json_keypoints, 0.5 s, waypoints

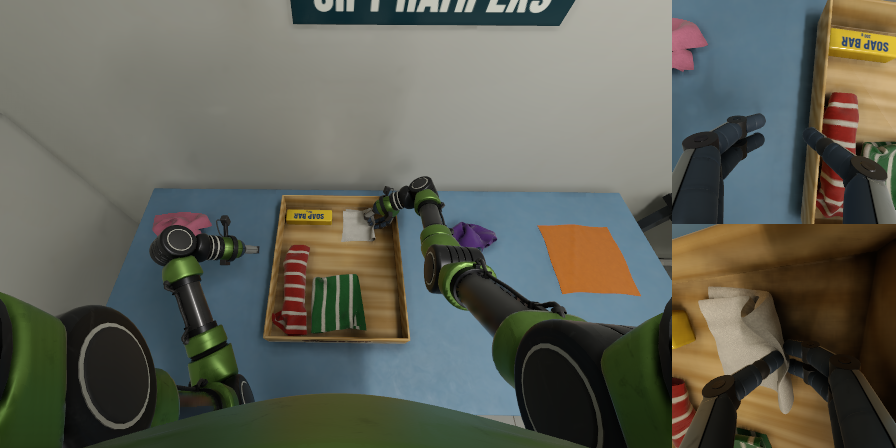R 612 -137 34, 0 29 -96, 0 -96 -29, 0, tips 0 -9 143, 12 8 145, -12 8 145. L 441 276 173, 37 -2 -93, -1 -100 2, 40, tips 0 29 146, 12 -28 147, -12 -28 147. Base. Head 0 60. Camera 100 0 929, 49 0 -87, 0 -100 0
{"right": {"points": [611.6, -172.4, 148.8, 611.7, -127.5, 37.0, 611.6, -146.7, 31.1], "thumb": [0.0, -8.8, 143.3], "index": [11.5, 7.8, 145.3], "middle": [-11.5, 8.2, 145.2]}, "left": {"points": [396.2, 278.1, 284.1, 440.6, 246.1, 173.2, 441.0, 305.8, 172.3], "thumb": [0.0, 28.9, 145.5], "index": [11.5, -27.8, 146.6], "middle": [-11.5, -28.0, 146.6]}, "base": [0.0, 0.0, 0.000], "head": [-0.001, 1.052]}

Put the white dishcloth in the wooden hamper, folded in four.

{"right": {"points": [611.0, -179.7, 145.5, 611.0, -132.9, 34.6, 611.0, -151.9, 28.4], "thumb": [0.0, -1.2, 140.1], "index": [11.5, 1.9, 142.2], "middle": [-11.5, 1.8, 142.9]}, "left": {"points": [396.2, 278.0, 284.1, 440.6, 246.1, 173.3, 441.1, 305.5, 172.3], "thumb": [0.0, 29.1, 145.5], "index": [11.5, -28.0, 146.6], "middle": [-11.5, -28.1, 146.6]}, "head": [-0.002, 1.051]}
